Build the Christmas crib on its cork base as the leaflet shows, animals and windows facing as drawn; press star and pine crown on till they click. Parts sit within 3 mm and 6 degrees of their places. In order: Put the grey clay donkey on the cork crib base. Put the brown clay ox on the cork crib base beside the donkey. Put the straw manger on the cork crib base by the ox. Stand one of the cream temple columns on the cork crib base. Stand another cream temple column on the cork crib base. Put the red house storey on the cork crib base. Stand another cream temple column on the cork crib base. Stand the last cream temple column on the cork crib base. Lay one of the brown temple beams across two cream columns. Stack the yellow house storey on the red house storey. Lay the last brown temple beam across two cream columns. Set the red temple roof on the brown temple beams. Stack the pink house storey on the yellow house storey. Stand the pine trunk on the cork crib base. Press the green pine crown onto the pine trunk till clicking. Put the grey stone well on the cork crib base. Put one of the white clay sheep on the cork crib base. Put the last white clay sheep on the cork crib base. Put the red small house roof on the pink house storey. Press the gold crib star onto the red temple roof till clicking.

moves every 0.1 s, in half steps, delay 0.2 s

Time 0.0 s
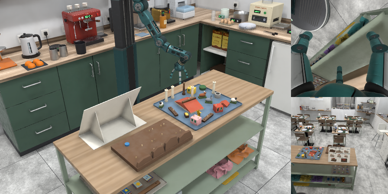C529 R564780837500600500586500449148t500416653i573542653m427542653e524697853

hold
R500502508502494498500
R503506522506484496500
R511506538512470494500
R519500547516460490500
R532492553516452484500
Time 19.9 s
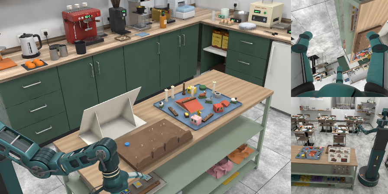C529 R474709447518587546500453588148t500416653i573542653m427542653e401674451

B567499502
B563499501
B559499502
B554499502
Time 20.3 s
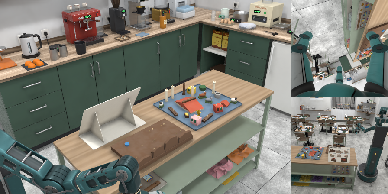C529 R493709424518587546500453588148t500416653i573542653m427542653e420674428

B548499502
B542499502
B536499502
B529499502
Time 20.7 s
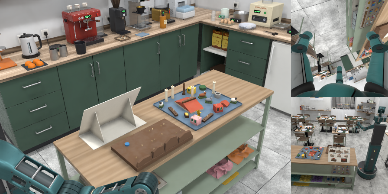C529 R507709407518587546500453588148t500416653i573542653m427542653e434674410

B521500503
B514500503
hold
B503499501
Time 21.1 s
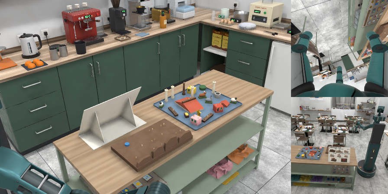C529 R514709399518587547499453588148t500416653i573542653m427542653e442674400

B505500506
B511500514
B516500522
R506504496 B520500530
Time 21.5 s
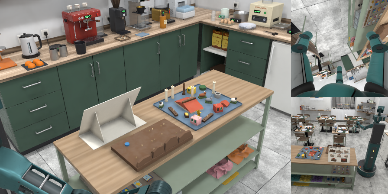C529 R515708400517587546498453588148t500416653i573542653m427542653e444674399

B525500539
R502500504 B530501547
B534501554
R500500502 B537502560
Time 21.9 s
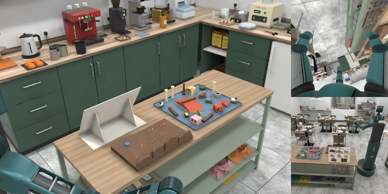C529 R523709405513587548491453588148t500416653i573542653m427542653e451674399

B541503565
R502502500 B545503570
B549504573
B552504578
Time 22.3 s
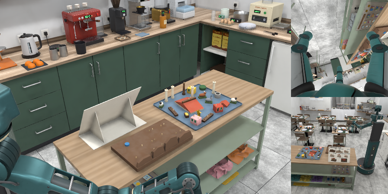C529 R535708422505587549476453585148t500416653i573542653m427542653e465674403

B554505581
B555505583
B557505585
B559505585
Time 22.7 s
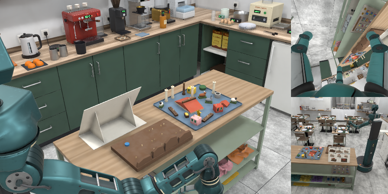C529 R548709445494587549458453577148t500416653i573542653m427542653e483674410

B560506587
B561506588
B561506587
B560506585
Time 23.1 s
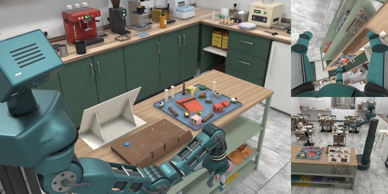C529 R555708474482587546440453564148t500416653i573542653m427542653e501674424

B559506584
B558505582
B557505580
B555505578
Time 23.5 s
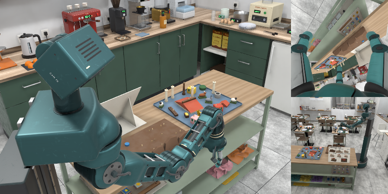C529 R556709504470587540425453547148t500416653i573542653m427542653e516674442

B553505576
B550504571
B547504566
B544504562
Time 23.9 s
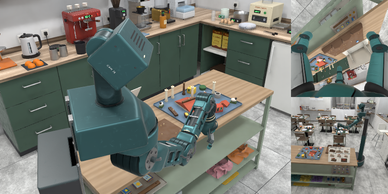C529 R549709531462587532416453528148t500416653i573542653m427542653e525674462

B540503557
B537503550
B532502544
R500500498 B528502537
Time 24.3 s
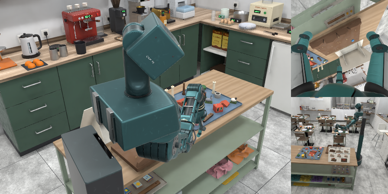C529 R540709551457587524413453513148t500416653i573542653m427542653e528674479

B523502530
R500498498 B519501524
B514501516
R502498498 B510501511
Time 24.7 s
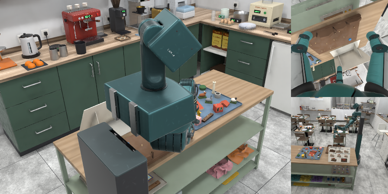C529 R532709562454587519412453502148t500416653i573542653m427542653e529674490

B505501506
hold
hold
hold
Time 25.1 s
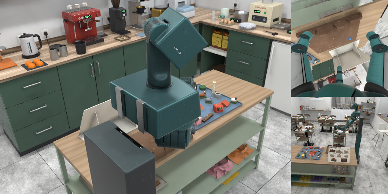C529 R532709565454587518412453500148t500416653i573542653m427542653e530674494

hold
R500500500
hold
hold
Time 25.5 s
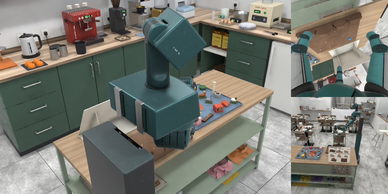C529 R531709565454587518412453500148t500416653i573542653m427542653e530674494

hold
B500500500
B502500500
B507500500
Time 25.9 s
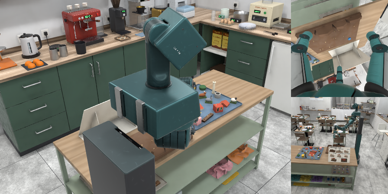C529 R531709565454587518412453500148t500416653i573542653m427542653e530674494

B513500499
B519500496
B526500495
B532499494
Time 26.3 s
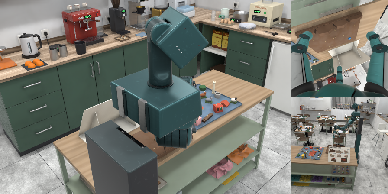C529 R531708567454587518412453499148t500416653i573542653m427542653e531674496

B538499492
B543499493
B548499495
B553499495
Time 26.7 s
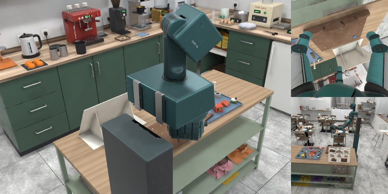C529 R543709576454587518412453499148t500416653i573542653m427542653e541674504

B558498496
B562498497
B566498499
B569499500
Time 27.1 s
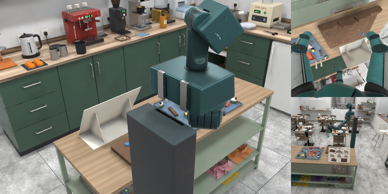C529 R561709591454587518412453499148t500416653i573542653m427542653e558674518

B571499501
B573499502
B575499502
B576499502
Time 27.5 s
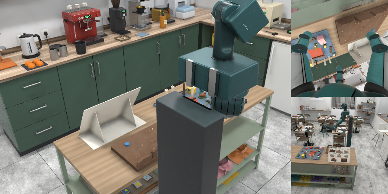C529 R584709609454587518412453500148t500416653i573542653m427542653e580674536

B577499503
B577499503
B576499503
B574500503
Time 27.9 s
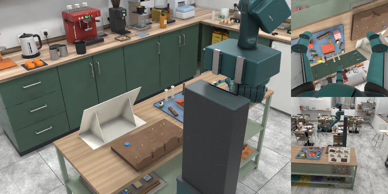C529 R609709629454587518412453499148t500416653i573542653m427542653e605674556

B573500503
B571500502
B568500501
B565500501
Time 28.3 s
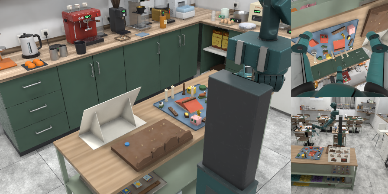C529 R632709649454587518412453499148t500416653i573542653m427542653e629674576

B562500501
B557500501
B553500501
B548500500
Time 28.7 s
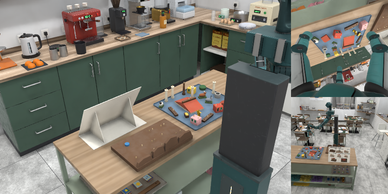C529 R653709666453587517412453499148t500416653i573542653m427542653e650674593

B543500500
B537500500
B531500500
B525500500
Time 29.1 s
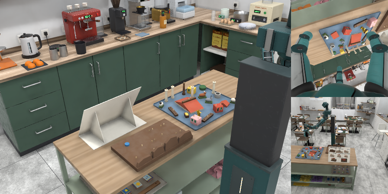C529 R668709679453587517412453499148t500416653i573542653m427542653e666674606

B519500500
B512500500
B506500500
B502500502
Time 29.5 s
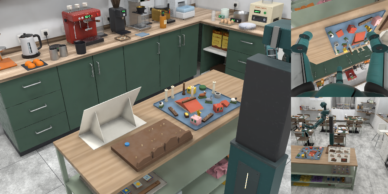C529 R675709685453587517412453499148t500416653i573542653m427542653e674674614

B502500506
B503500514
B506500522
R500502502 B508500529
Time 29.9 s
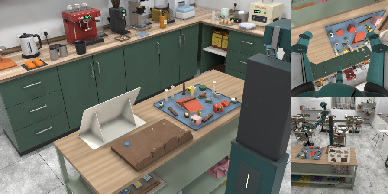C529 R674708686453587517412453497148t500416653i573542653m427542653e675674615

B510500536
B511500542
B512500549
R498500500 B514500555
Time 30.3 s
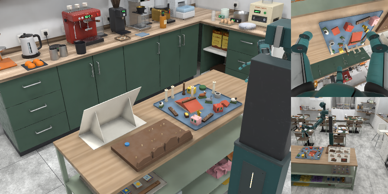C529 R663709690452587513412453490148t500416653i573542653m427542653e671674619

R498500500 B516500560
B518501565
R500500502 B518501571
B519501576
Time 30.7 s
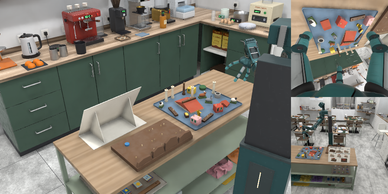C529 R642709695451587505415453476148t500416653i573542653m427542653e662674625

B521501579
B522501582
B522502586
B523502589
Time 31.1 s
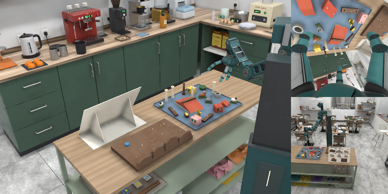C529 R613709696451587494422453458148t500416653i573542653m427542653e648674632

R498500500 B523502590
B523502590
B523502590
B524502590
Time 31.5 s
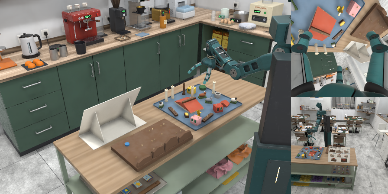C529 R580709689454587482435453440148t500416653i573542653m427542653e630674636

B524502589
B523502588
B522502585
B522502583
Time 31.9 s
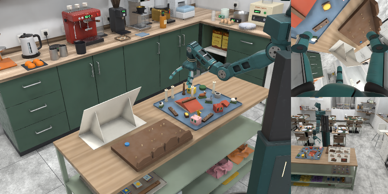C529 R549709674460587471452453426148t500416653i573542653m427542653e611674635

B521502579
B520502576
B519502571
R502500500 B518501566
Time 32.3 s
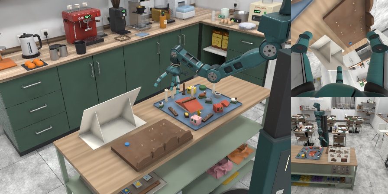C529 R525709653468587462471453417148t500416653i573542653m427542653e594674630

B516501560
B515501555
B514501550
B512501543
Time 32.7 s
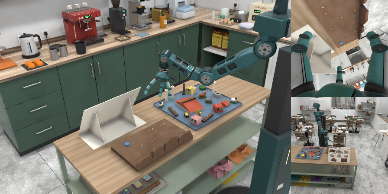C529 R510709633476587457488453413148t500416653i573542653m427542653e582674623

R500500502 B510501537
B508501530
R502498502 B506501524
B504501517
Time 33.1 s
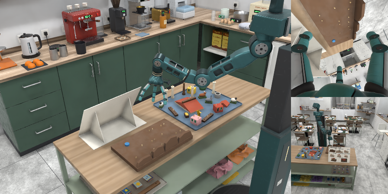C529 R502709619481587454498453412148t500416653i573542653m427542653e574674617

R502498502 B502501510
hold
hold
hold
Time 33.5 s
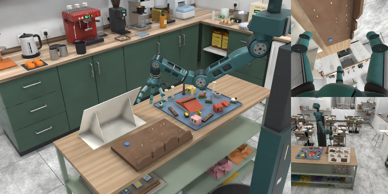C529 R500709614483587453502453412148t500416653i573542653m427542653e571674615

R500502500 B500500500
R500514500e500514500
R500530500e500530500
R500544500e500544500
R500552500e502548500
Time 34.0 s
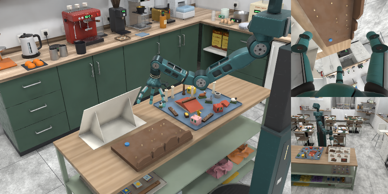C529 R500711614483587453502453412148t500416653i573542653m427542653e571675615

R500554500e502548500
R500548500e502546500
R500544500e500544500
R500542500e500544500
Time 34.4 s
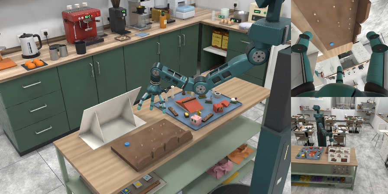C529 R500722614483587453502453412148t500416653i573542653m427542653e571684615

R500538500e498542500
R500524500e496534500
hold
hold
